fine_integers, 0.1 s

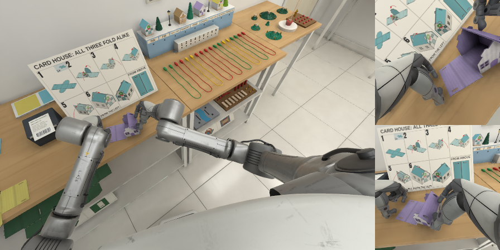R 597 66 851, 0 64 -77, 100 -1 0, 18, tips 16 27 122, 17 75 124, 7 47 80, -11 44 71. L 598 226 810, 0 6 -100, -100 0 0, 17, tips 16 -27 122, 18 -74 123, 7 -47 80, -11 -44 71. Base. Head -17 56. Camera 122 -20 1460, 53 -17 -83, -29 -96 0
59699,6611,85062,-18236,-18129,-6615,1777,1578,2686,12218,1723,7471,12384,675,4697,8006,-1056,4369,7136,59752,22586,80992,-21862,21948,602,1724,1580,-2685,12195,1755,-7356,12304,666,-4702,8004,-1062,-4383,7092,0,0,0,-2990,9777

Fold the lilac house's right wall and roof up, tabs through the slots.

59718,6572,85034,-18233,-18125,-6616,1799,1593,2675,12223,1698,7462,12376,668,4628,8025,-1051,4360,7069,59789,21953,80182,-21615,21715,1203,1664,1529,-2686,12178,1746,-7392,12350,666,-4712,8065,-1063,-4382,7071,4,-3,-2,-2985,9778
